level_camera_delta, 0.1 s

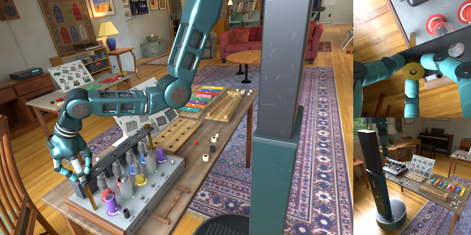R -349 417 500, 0 100 0, 99 0 12, 25, tips 0 -19 152, 18 10 153, -19 11 153. Base. Camera 627, -6 45 89, 99 12 0

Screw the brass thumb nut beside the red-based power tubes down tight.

R500500500500506500497t500505500i499500500m499500500 B500500500
